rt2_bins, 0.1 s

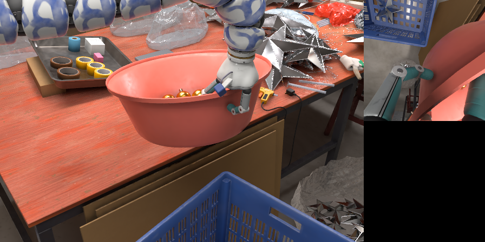R 750 -594 343, 1 8 -100, 13 99 8, 68, tips 0 9 128, 46 36 146, -46 36 146. Camera 176 -1171 863, 49 67 -56, 80 -59 0

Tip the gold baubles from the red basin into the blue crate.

0 120 111 134 124 129 125 126 128 128 128 128 128 128 128 128 128
